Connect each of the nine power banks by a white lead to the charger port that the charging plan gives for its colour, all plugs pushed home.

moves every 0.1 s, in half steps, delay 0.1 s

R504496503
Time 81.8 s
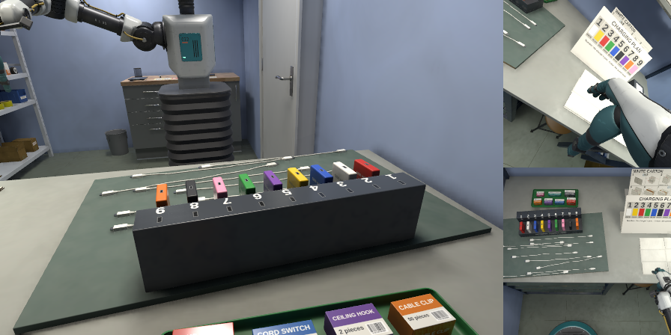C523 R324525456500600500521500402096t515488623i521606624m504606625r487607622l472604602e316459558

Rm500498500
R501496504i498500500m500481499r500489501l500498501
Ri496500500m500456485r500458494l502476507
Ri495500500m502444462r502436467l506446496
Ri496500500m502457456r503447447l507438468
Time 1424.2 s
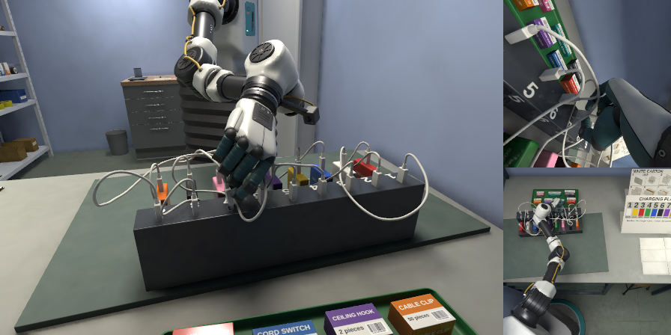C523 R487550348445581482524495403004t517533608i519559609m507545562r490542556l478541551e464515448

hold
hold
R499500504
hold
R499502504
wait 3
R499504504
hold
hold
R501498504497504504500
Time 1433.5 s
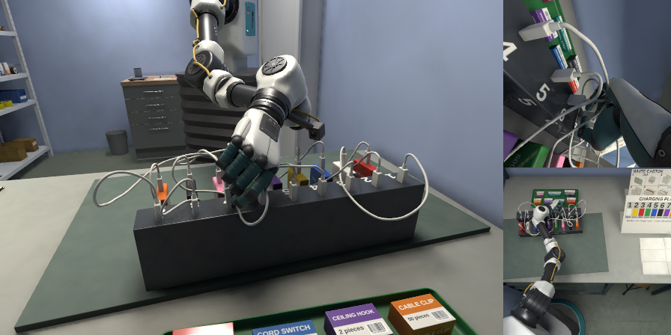C523 R487553348438576481521493403003t517532608i518558609m507543568r490541561l479540556e470518450

Rt501514492i502487492
Rt502522487i504480486m500500499r500500499l500500499
Rt504527482i506476482m500500497r500500497l500500498
hold
Rm500500497r500501497l500501498
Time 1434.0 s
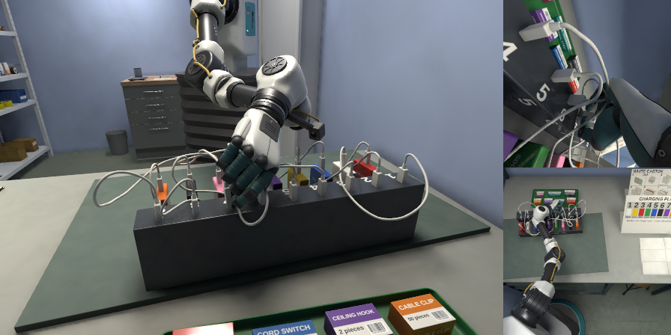C523 R487553348438576481521493403003t518532608i518558609m507543567r490541559l478540554e470518450

Rm500500497l500501498
Rt503527481m500501498r500501498
hold
Rm500501499r500501498l500501499
R499494504
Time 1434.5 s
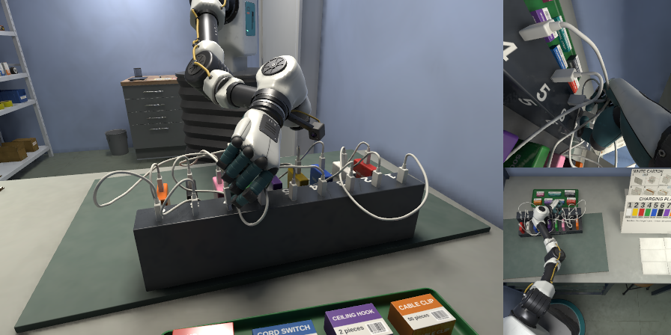C523 R487553348438576481521493403004t518532609i518557609m507544564r490542557l478541552e470518450

R499492504
R499492504506496503500t503529479i506477482
R499492504515490509500
R500494502522486512500t503530477i504480487
R502496500526486515500t505529478i501491503
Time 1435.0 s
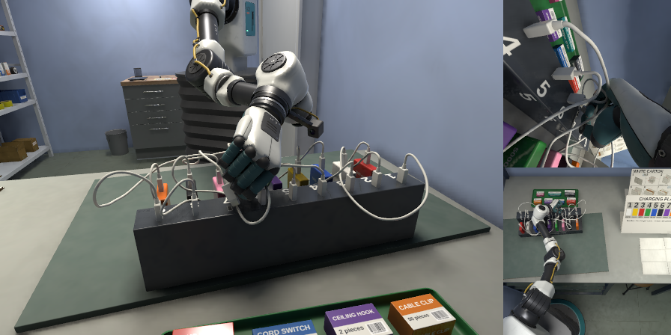C523 R487552348435574484527503404000t516538609i522541595m507545563r490543556l478542551e472516449

R504496501520488512500
R504496503511494506500t506530476i501491499
R499498504t508523481
Rt509523481i501494498
hold
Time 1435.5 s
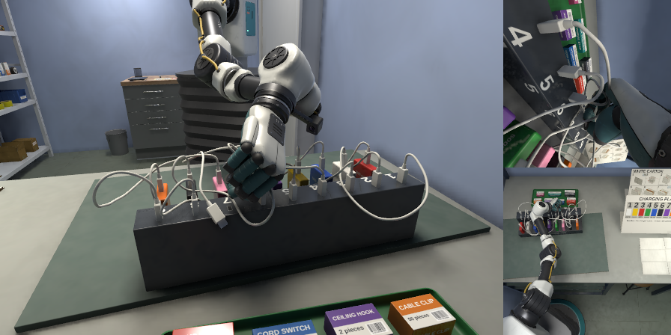C523 R488552348432572488531513406000t513546607i522536597m507545563r490543556l478542551e476514448

Rt509522480i501494497
hold
hold
hold
hold
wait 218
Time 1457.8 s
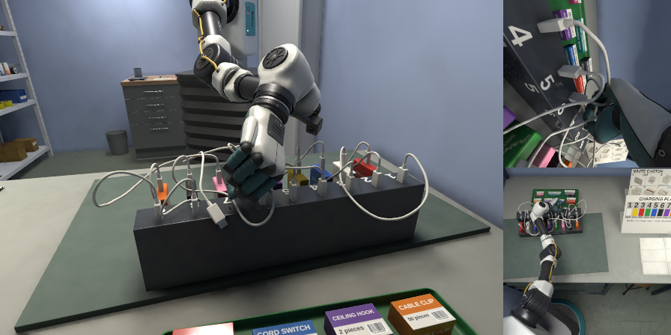C523 R488553348432572488531513406000t513547607i522536598m507545563r490543556l478542551e476514448

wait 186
R499492504t509521481
R497480504498500498500t508518484i500498499m500500501r500500501l501499500
R496466501497502493500t506503493i498513506m500499505r500497503l500500502
R493460497496504487500t504484500i496529510m500499510r500497506l501497505
R491464492493506480500t502478500i495532511r500498506l501498505
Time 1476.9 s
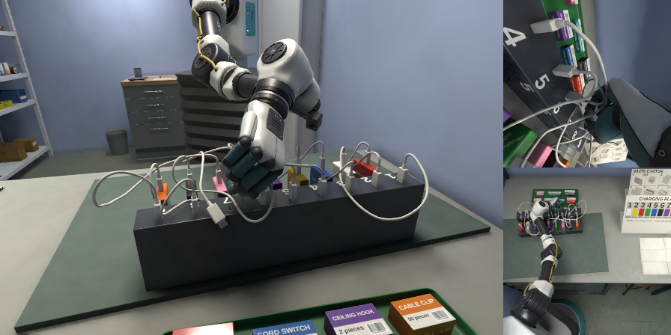C523 R488549348434574487531511405000t513547607i522539596m507544566r490541558l478542552e473513447

R491470492492506478500
R491474492493506480500t503488500m499500502r500500502l500500502
R493478495495506485500t502496499i499504500m499500502r500500502l500500502
R494482497496504487500m500500501r500500502
Rr500500502l500500502
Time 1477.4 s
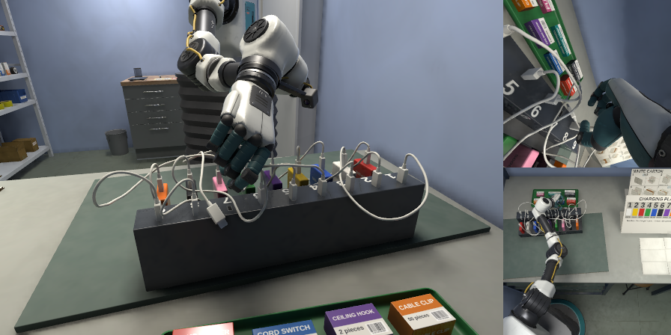C523 R486544345446583486527502404016t517525607i517569608m506543574r490540564l478539558e466510445

Rr500500502
hold
Rl501500501
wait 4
R497496504
hold
hold
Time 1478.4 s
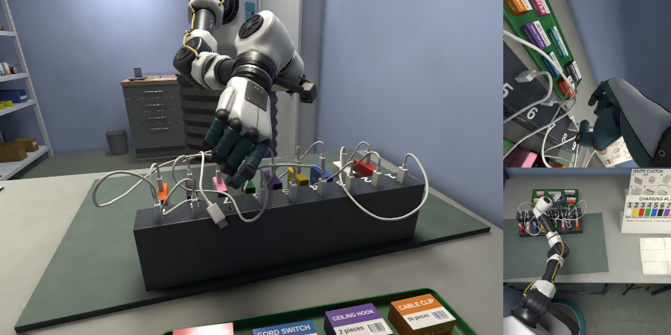C523 R486543345447584486526501404017t517525606i517569608m506544574r490540566l479539560e465510445

hold
R497496504499506494500t500502500i500498500
R495496503498512487500t500507498i501493498m500500498r500500498l500500498
R493496503499518482500t500503499i500497499m499500500r500500499l500500499
R491494502500524478500t501508497i501493497m500500497r500501498l500500498
R491494502501528474500t500497501i499503501m500500501r500500501l500500501
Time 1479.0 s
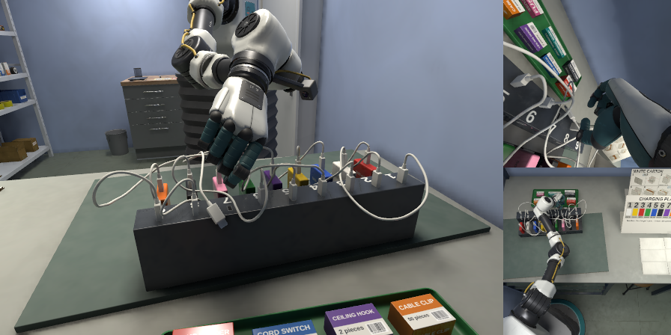C523 R485543345454588490518498402010t517529605i518565606m506543573r490540565l479539559e464508444

R491494502501528474500
R492494500501528474500i499504502
R492492500501530472500
R491492502501532472500
R491492502501532474500
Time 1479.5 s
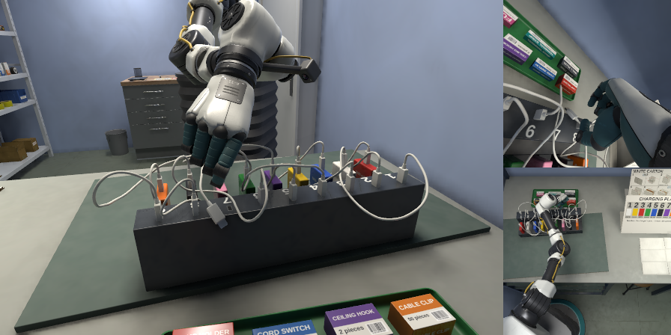C523 R484543344475597500492498400014t517526606i517568608m506543574r490540566l479539559e463505442

R492490500501532474500
R492490500501530474500
R491490502501530474500
R491492502502532476500
R489494502501532474500
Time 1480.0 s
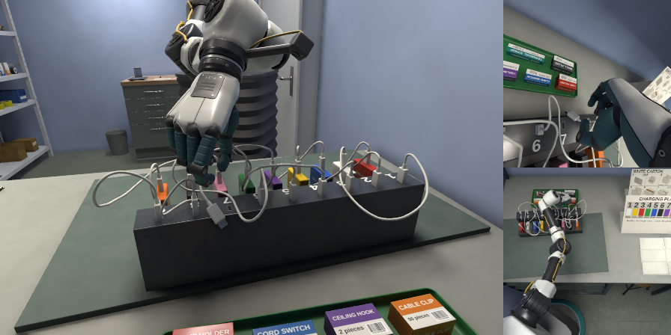C523 R483542344498600504465504406014t517526606i517568608m506543574r490540566l479539559e462502441

R488498500501530474500
R482500499501530474500
R482500499501530472500
R484500501501530472500
R484500501501530474500
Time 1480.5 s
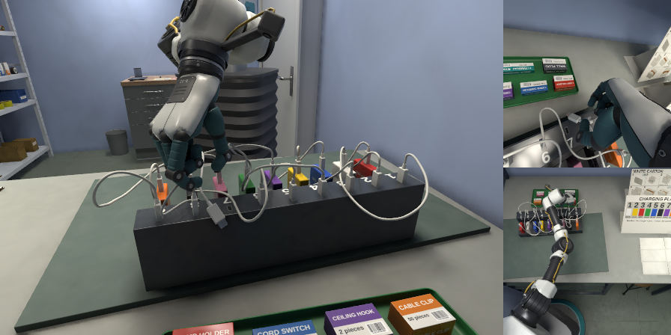C523 R481543342523597503443516419014t517526606i517568608m506543574r490540566l479539559e456499440

R484496499501530474500
R486496499500530476500
R493508505500526480500
R500522510501520484500
R506530511500510490500
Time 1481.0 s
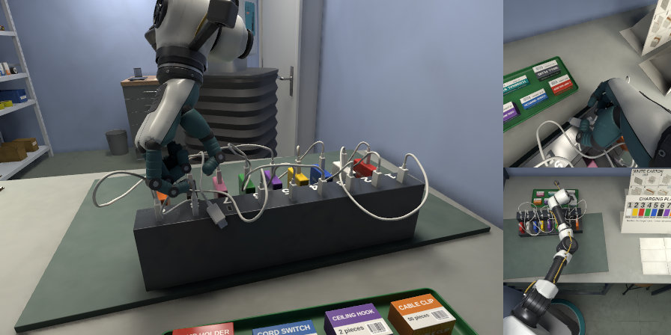C523 R479544341542590495430529435014t517526606i517568608m506543574r490540566l479539559e451497440

R508528512499504496500
R506518511
Rm500500501
Rm500500502
hold
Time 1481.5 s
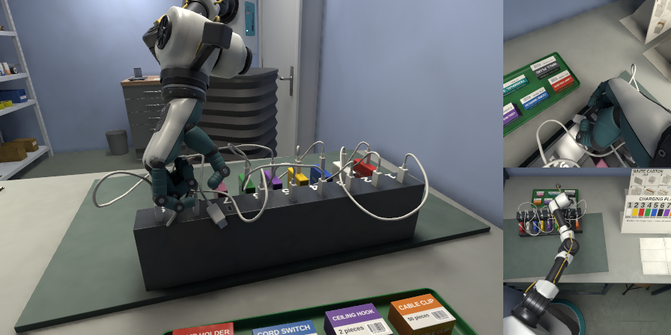C523 R480549342545589493429531437014t517526606i517568608m506543573r490540566l479539559e450498440

Rm500500503
R503488507t500502500i500498500m500500501
R503468507499498504500t501510497i502491496m500500499r500500498l500500498
R501462506498494510500t500503499i500496499m499500500r499500500l500499500
R500472508494488519500t501511496i502489495m500500498r500500498l500500498
R502486511493484529500t500498501i500499501m500500501r500500501l500500501
R502494511492484533500t501507498i502492497m500500499r500501499l500501499
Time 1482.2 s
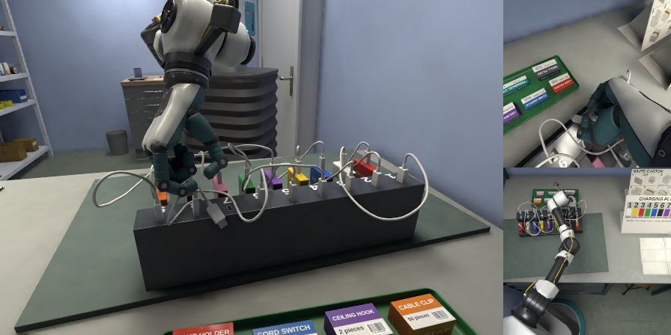C523 R480544342537593493430523433001t518535604i519559605m506543573r490540564l478539558e450498440

R506494509493484535500t500495503i499505504m500500502r500500502l500500501
R506490509493484535500i499505503
R510488512493484537500
R508486512491484537500l501500501
R508492512491484537500
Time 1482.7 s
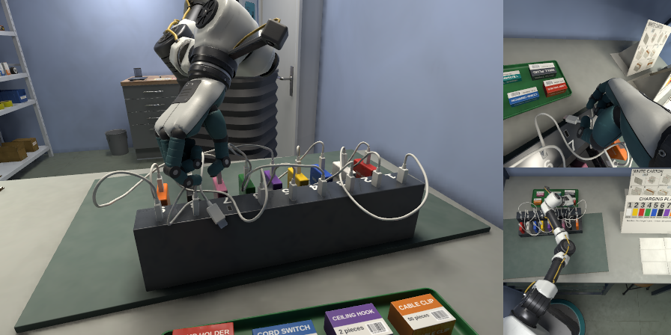C523 R481543344508599491437498423007t518531606i518563608m506543574r490540566l478539559e458505442

R504500509491484537500
R504506509491484537500
R506510509493484537500
R508510510493484537500
R510510512493484535500
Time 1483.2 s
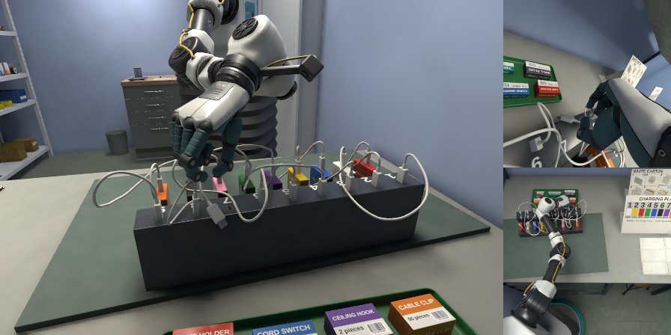C523 R481544345477596484453475416007t518531606i518563608m506543574r490540566l479539560e465512446

R510510512493484535500
R508516512495484536500
R503522507497488528500
R494524499497494514500
R487522495
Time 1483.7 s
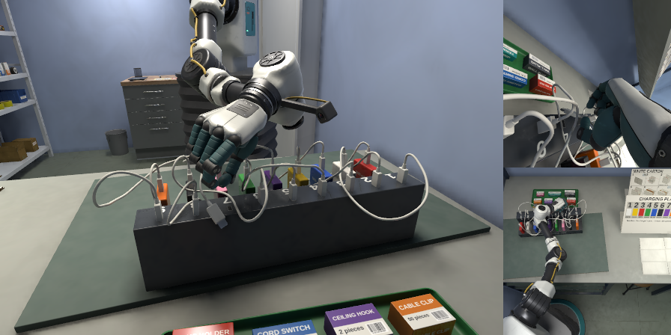C523 R482548346454586476473461412007t518531606i518563608m506543574r490540566l479539560e469517450

R486516497
R492508500
R495502503
hold
hold
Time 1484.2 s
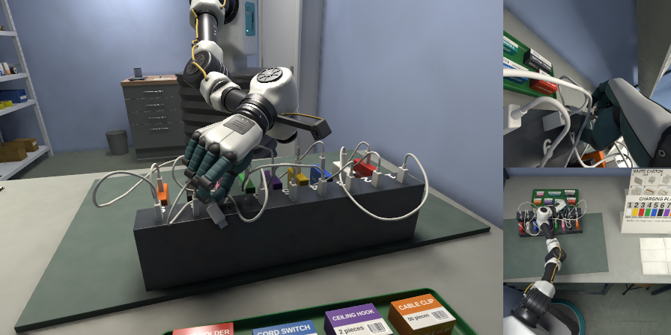C523 R480552345454585476473461412007t518531606i518563608m506543574r490540566l479539560e469518450

hold
R496496499
R493498497
R492502499
R494504501
hold
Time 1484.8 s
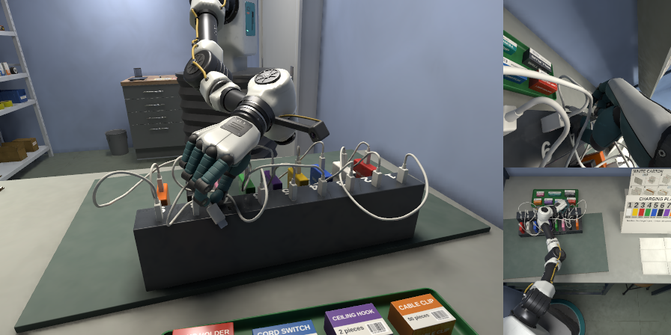C523 R479553344454585476473460412007t518531606i518563608m506543574r490540566l479539560e469517450

R497500504
hold
hold
Rt499505500i500495500
hold
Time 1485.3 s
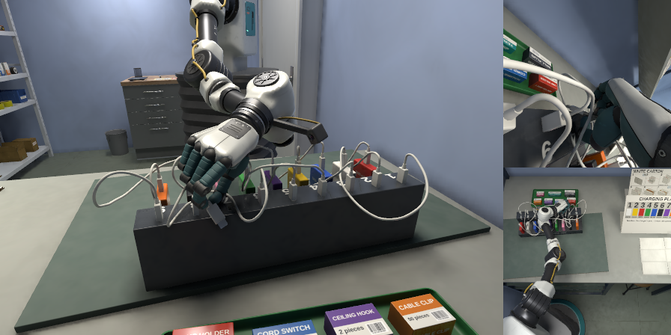C523 R479554344454585476473460412006t518531606i518562608m506543574r490540566l479539560e469517450

Rt500504500i501495500
Ri501495500
Rt501501500i501495500
Rt500497500i500495500
Rt500500499i500498499
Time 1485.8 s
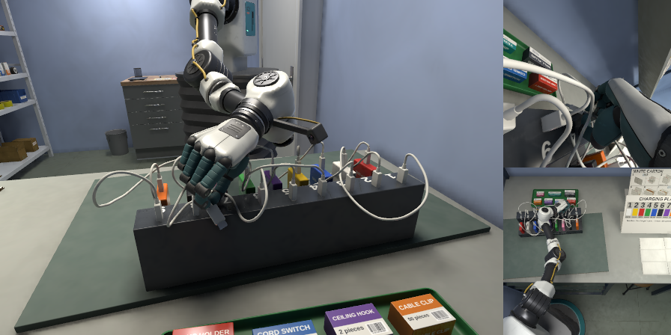C523 R479553344454585476473460412000t518535607i519555609m506543574r490540566l479539560e469517450

Rt500504498i500495497m500500498r500500498l500500498
Ri501496497m500500497r500500497
Rm500500497l500500497
Rm500500497r500500497
Rm500500497r500500497l500500498
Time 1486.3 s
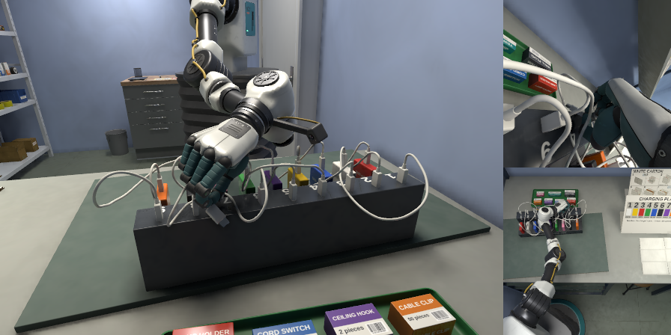C523 R479553344454585476473460412000t518536606i519552606m506543571r490540563l479539557e469517450

Rt500503499m500500497l500501498
Ri500498500r500501498
Rt500503499i500498500m500501498r500501498l500501498
Rt500504498i500497499m500501498r500501498
Rt501505498i501496498m500501498r500501497l500500498
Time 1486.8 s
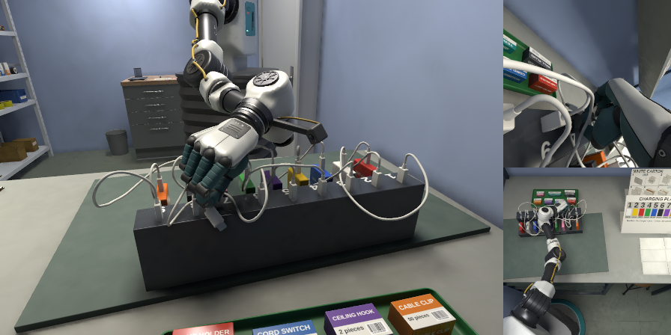C523 R478553344454585476473461412000t517539605i519550606m507544567r490541560l478541554e469517450

Rm500500498
Rt501501499i500500499m500500501r500499500l501500500
Rt500495501i499508501m500499505r500498503l500500502
Rt500491502i498513502m500500506r500499503l500499506
Rt500491502i498512502m500500503r500500503l500499505
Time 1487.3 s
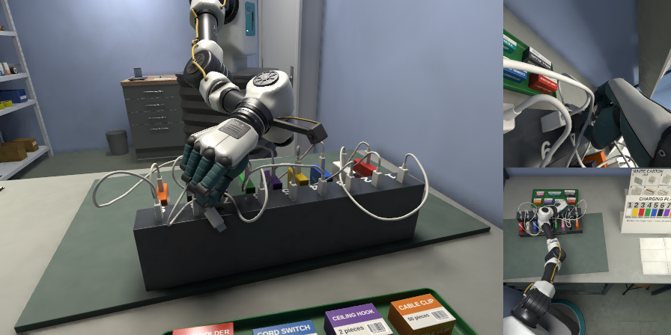C523 R478553344454585476473461412000t518535606i519557607m507544570r490541561l478540555e469517450

Rm500500502r500500503
Rt500498500m500500503r499500504
Rm500500502r499500504l500500501
Rm500500502r499499504
Rr500499504
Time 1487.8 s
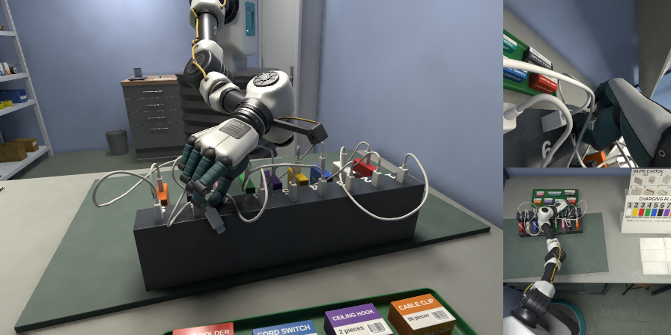C523 R479554344454585476473461412009t518530607i518564608m507544573r490541567l478539559e469517450

hold
hold
hold
hold
R505488505r500499499
R511478508
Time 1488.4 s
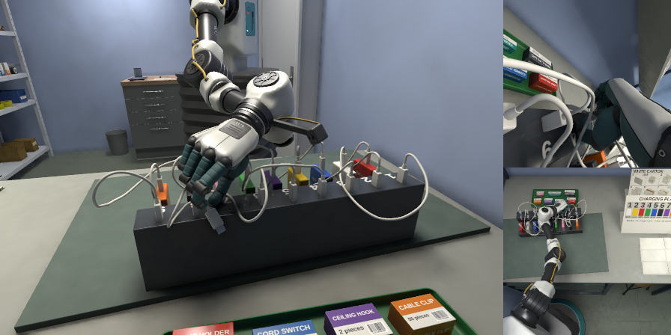C523 R479554344454585476473461412009t518530607i518564608m507544574r490540569l478539559e469517450

R516468511r501499498
R516460513498500500500
R518458514r500501498
R516462513
R510476510
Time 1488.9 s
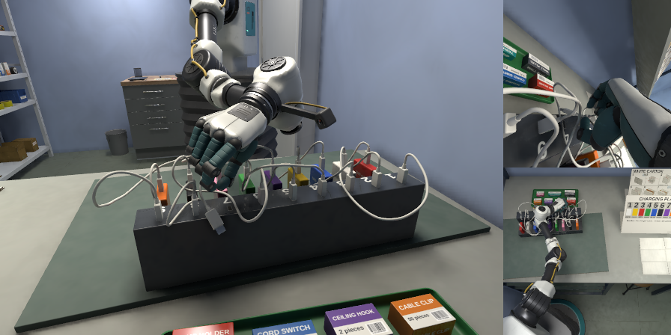C523 R483546346454585475473460413009t518530607i518564608m507544574r490540567l478540559e469517449

hold
hold
hold
R496486501501502494500
R492476500503504486500
R488464498502506480500
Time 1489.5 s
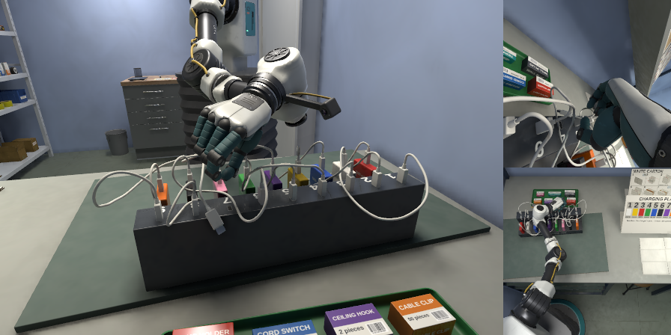C523 R483543347456587476471461412009t518530607i518564608m507544574r490540566l478540559e467515448

R484458497502508478500
R486456497502510476500
R488460500504508478500
R490468500503506482500
R492476500502504488500
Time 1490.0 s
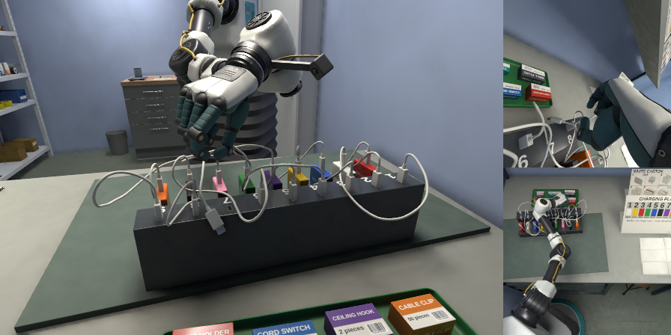C523 R481535346472594480459470414009t518530607i518564608m507544574r490540566l478540559e460509444

R495484503501504494500
hold
hold
hold
hold
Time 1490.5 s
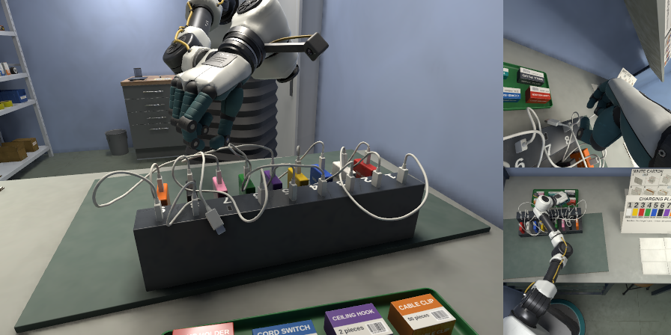C523 R480533346475595482456472415009t518530607i518564608m507544574r490540566l478540559e460508444

Rt500497504i499504506
Rt500486514i497517515
Rt501474518i497532516
Rt499465513i499536509
Rt498471504
Rt497483498
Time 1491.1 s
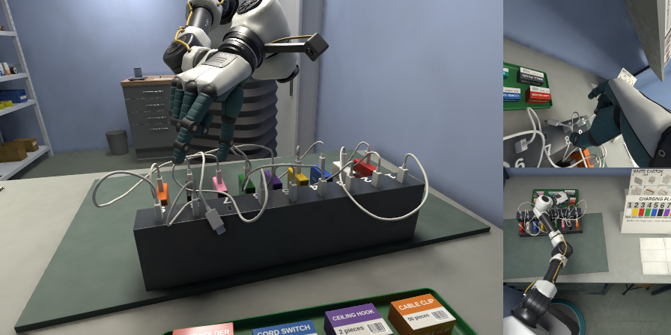C523 R480533346475595482456472415063t517495625i515603624m507544574r490540566l478540559e460508444

Rt498493498
Ri500501500
hold
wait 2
Rt500514502i500491502
Rt500517502i500489502
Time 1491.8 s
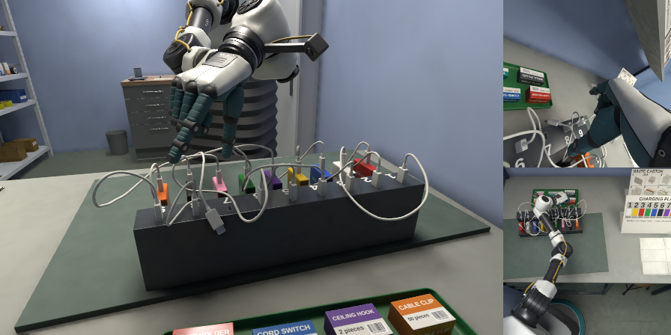C523 R480533346475595482456472415068t515490623i515604624m507544574r490540566l478540559e460508444

Rt500515501i500487501
Rt500510500i500489500
Rt500510500i500490500
Rt500513500i500489500
Rt500512500i500489500
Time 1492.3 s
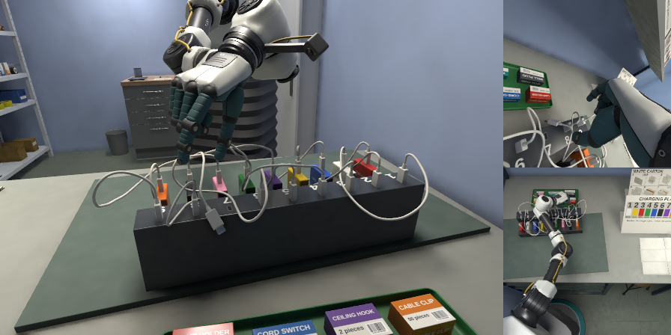C523 R480533346475595482456472415037t515512625i515585626m507544574r490540566l478540559e460508444

Rt500510500i500489500
Rt500508500i500488500
Rt500509500i500488500
Rt500510500i500488500
Rt500503499i500495499
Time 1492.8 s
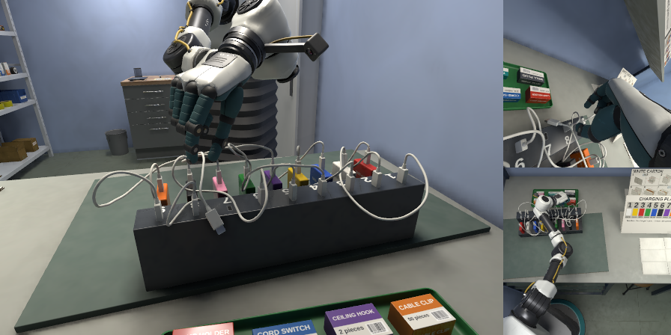C523 R480533346475595482456472415014t515526625i515567626m507544574r490540566l478540559e460508444

Rt500502500i500496500
Rt500502499i500496499
Rt501508498i501492498m500500498r500500498l501500499
Rt500501500i500499500m499500500r500501500l501500500
Rt500504499i500497499m500500499r500500499
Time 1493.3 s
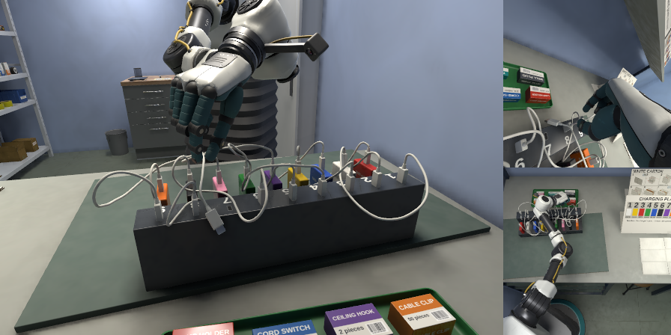C523 R480533346475595482456472415005t515532624i516560625m506544573r490540566l479540559e460508444

Rt499498501i499503501m500500501r500500501
Ri500502501m500500501
Rt500499501
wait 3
R496502497501506494500
R493508495504512489500
R491516492509518485500
R493524493511520484500
